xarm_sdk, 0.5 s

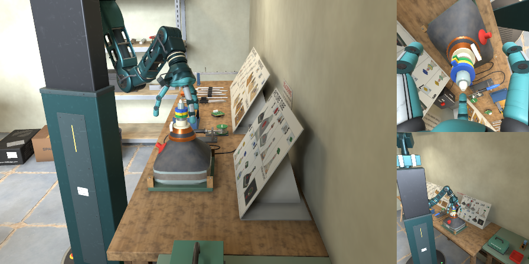R -84 -374 983, 0 0 -100, 68 73 0, 148, tips 0 -83 152, 72 42 153, -73 42 153. Base. Camera -1086 -824 1332, 87 34 -36, 35 -93 -3
arm.set_servo_cartesian([-84.3, -374.5, 983.5, -179.9, 0.0, 137.1])
arm.set_gripper_position(850)
arm.move_thumb(0.0, -83.5, 152.4)
arm.move_index(72.2, 41.7, 152.6)
arm.move_middle(-72.5, 41.9, 152.6)
base.move(0.0, 0.0, 0.0)

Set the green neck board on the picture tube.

arm.set_servo_cartesian([-83.2, -374.5, 1028.3, -180.0, 0.0, 137.1])
arm.set_gripper_position(690)
arm.move_thumb(0.0, -67.5, 152.6)
arm.move_index(58.1, 33.7, 152.9)
arm.move_middle(-58.4, 33.9, 152.9)
